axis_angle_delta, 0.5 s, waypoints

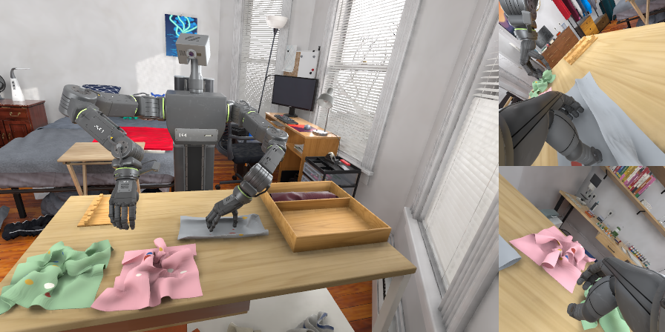R 629 -208 72, 7 0 -100, 100 0 7, 32, tips 13 17 105, 18 62 105, 3 62 105, -11 62 103, -23 64 92. L 598 56 14, 0 -1 -100, 7 100 -1, 64, tips 13 -1 104, 18 -78 105, 3 -77 105, -11 -78 102, -23 -79 90. Base. Camera 1273 -71 499, -89 26 -37, 25 96 8

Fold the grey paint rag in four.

right position: 0.0 0.0 0.0; gripper: 3.3; thumb: 0.0 0.1 0.0; index: 0.0 0.0 0.0; middle: 0.0 0.0 0.0; ring: 0.0 0.0 0.0; little: 0.0 0.0 0.0
left position: -0.1 0.0 -0.2; gripper: 3.4; thumb: 0.0 -1.7 0.0; index: 0.0 1.3 0.0; middle: 0.0 1.1 0.0; ring: 0.0 1.5 0.0; little: -0.1 1.4 0.1
base: 0.0 0.0 0.0
